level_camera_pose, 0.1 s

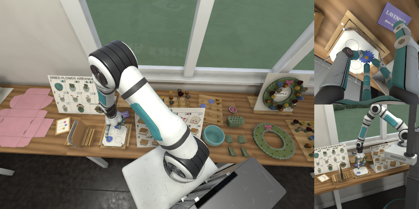R -270 847 424, -3 100 3, 97 4 -25, 29, tips 0 -21 147, 93 -30 143, 13 19 147, -13 19 146, -93 -30 143. Base. Camera 942, 0 82 58, 100 0 0
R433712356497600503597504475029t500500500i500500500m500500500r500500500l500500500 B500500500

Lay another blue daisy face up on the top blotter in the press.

R435717351500600500596500473014t500506497m496496497r503495498l499500500
